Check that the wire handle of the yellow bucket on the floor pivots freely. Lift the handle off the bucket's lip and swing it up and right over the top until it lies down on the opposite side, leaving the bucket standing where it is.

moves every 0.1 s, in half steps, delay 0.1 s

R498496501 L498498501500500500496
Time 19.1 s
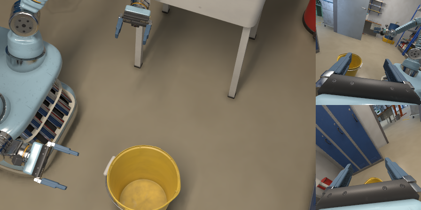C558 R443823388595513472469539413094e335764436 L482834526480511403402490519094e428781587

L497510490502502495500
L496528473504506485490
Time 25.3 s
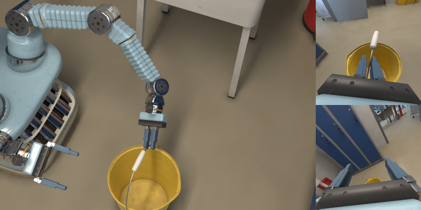C558 R443823388595513472469539413094e335764436 L501891442489544411407528525016e457820538

hold
L513498496502494508500
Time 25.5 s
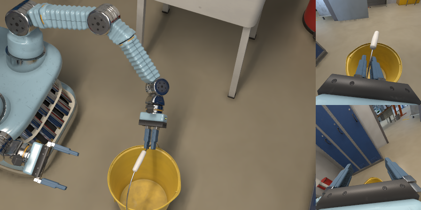C558 R443823388595513472469539413094e335764436 L501891442490544411407528525016e457820538

L529500491503486516500
L543506488503482525500
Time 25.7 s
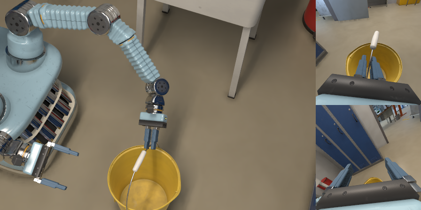C558 R443823388595513472469539413094e335764436 L502891442490544411406526524016e457820537

L548512488503480530500
L553520490504478536500
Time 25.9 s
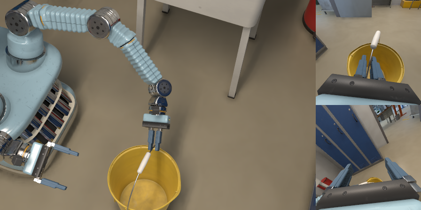C558 R443823388595513472469539413094e335764436 L506892440492545411403518518016e457823535

L554526492502474537504
L547532497500472538500
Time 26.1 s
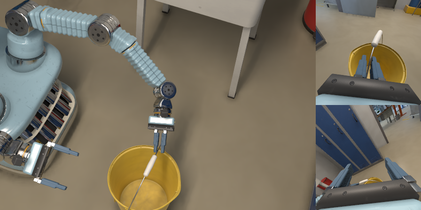C558 R443823388595513472469539413094e335764436 L512894439493546411401506511016e457829531

L539532499500472536511
L530534501501472535500
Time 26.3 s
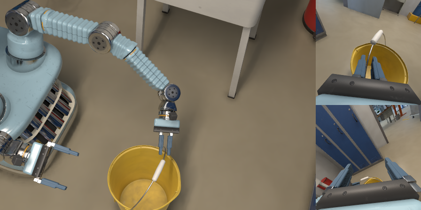C558 R443823388595513472469539413094e335764436 L517897438495545411400493502020e458836528

L523534502502472532510
L518532505503472530500
